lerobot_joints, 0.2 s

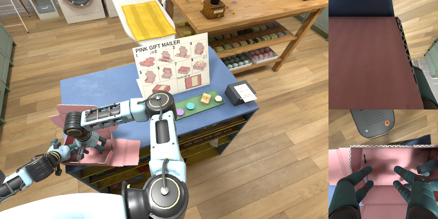R joints 80 20 -100 101 78 -79 10, 396 -7 866, 0 1 -100, 28 96 1, 45, tips 19 -31 131, 19 31 131, -19 31 131, -19 -30 132. L joints 28 47 -69 123 2 -64 -29, 461 111 833, 69 -16 -71, 27 96 5, 6, tips 20 20 132, 19 -2 126, -19 -66 131, -19 65 131. Torso joints 711. Base. Camera 26 -212 1627, 53 -17 -83, -27 -96 2
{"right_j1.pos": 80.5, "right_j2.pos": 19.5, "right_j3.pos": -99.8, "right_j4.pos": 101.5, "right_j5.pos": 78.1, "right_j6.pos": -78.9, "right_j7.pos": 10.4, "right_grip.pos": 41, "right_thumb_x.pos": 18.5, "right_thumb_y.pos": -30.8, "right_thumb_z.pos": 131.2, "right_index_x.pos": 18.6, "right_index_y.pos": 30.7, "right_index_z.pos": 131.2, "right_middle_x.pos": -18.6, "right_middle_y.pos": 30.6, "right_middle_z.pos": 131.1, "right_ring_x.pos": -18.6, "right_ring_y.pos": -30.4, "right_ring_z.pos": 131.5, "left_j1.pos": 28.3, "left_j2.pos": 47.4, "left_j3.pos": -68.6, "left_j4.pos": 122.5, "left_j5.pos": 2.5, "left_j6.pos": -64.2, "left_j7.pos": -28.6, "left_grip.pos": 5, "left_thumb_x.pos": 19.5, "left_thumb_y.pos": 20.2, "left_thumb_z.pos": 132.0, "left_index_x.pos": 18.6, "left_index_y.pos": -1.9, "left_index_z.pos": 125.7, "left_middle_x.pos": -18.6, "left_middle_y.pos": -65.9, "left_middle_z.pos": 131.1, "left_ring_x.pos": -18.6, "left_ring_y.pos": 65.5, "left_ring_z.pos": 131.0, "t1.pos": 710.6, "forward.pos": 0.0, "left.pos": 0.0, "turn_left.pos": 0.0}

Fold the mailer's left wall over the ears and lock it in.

{"right_j1.pos": 77.0, "right_j2.pos": 18.7, "right_j3.pos": -102.2, "right_j4.pos": 98.8, "right_j5.pos": 74.6, "right_j6.pos": -75.8, "right_j7.pos": 9.9, "right_grip.pos": 40, "right_thumb_x.pos": 18.5, "right_thumb_y.pos": -30.6, "right_thumb_z.pos": 131.2, "right_index_x.pos": 18.6, "right_index_y.pos": 30.3, "right_index_z.pos": 131.3, "right_middle_x.pos": -18.6, "right_middle_y.pos": 30.2, "right_middle_z.pos": 131.0, "right_ring_x.pos": -18.6, "right_ring_y.pos": -30.1, "right_ring_z.pos": 131.5, "left_j1.pos": 28.3, "left_j2.pos": 47.4, "left_j3.pos": -68.6, "left_j4.pos": 122.5, "left_j5.pos": 2.5, "left_j6.pos": -64.2, "left_j7.pos": -28.6, "left_grip.pos": 0, "left_thumb_x.pos": 19.5, "left_thumb_y.pos": 18.4, "left_thumb_z.pos": 131.6, "left_index_x.pos": 18.6, "left_index_y.pos": 2.7, "left_index_z.pos": 123.1, "left_middle_x.pos": -18.6, "left_middle_y.pos": -66.2, "left_middle_z.pos": 130.9, "left_ring_x.pos": -18.6, "left_ring_y.pos": 65.8, "left_ring_z.pos": 130.8, "t1.pos": 710.6, "forward.pos": 0.0, "left.pos": 0.0, "turn_left.pos": 0.0}
